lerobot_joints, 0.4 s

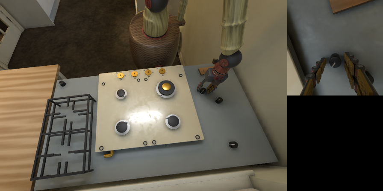R joints -26 11 44 95 0 30 42, 479 216 32, 0 0 -100, 28 96 0, 50. Torso joints 266. Base. Camera 781 -193 747, -42 5 -91, 18 98 -4
{"j1.pos": -25.7, "j2.pos": 11.4, "j3.pos": 43.8, "j4.pos": 95.0, "j5.pos": -0.5, "j6.pos": 29.6, "j7.pos": 42.2, "grip.pos": 38, "t1.pos": 266.0, "forward.pos": 0.0, "left.pos": 0.0, "turn_left.pos": 0.0}

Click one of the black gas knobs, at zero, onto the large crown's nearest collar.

{"j1.pos": -25.8, "j2.pos": 11.5, "j3.pos": 43.9, "j4.pos": 95.0, "j5.pos": -0.5, "j6.pos": 29.3, "j7.pos": 42.2, "grip.pos": 16, "t1.pos": 266.0, "forward.pos": 0.1, "left.pos": 0.0, "turn_left.pos": 0.0}
